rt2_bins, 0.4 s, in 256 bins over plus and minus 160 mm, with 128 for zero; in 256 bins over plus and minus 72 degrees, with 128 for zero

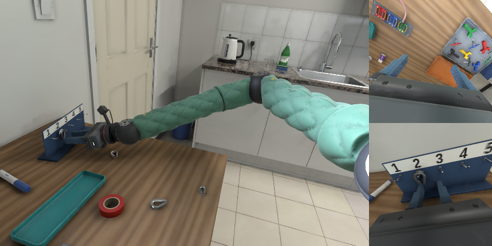R 780 -718 42, 96 -15 -25, -14 -99 3, 34. L 734 -45 228, 0 0 -100, 0 100 0, 110. Camera 474 6 467, -10 -90 -42, -99 6 10

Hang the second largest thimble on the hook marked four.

0 127 133 128 129 128 128 177 128 128 128 128 128 128 0
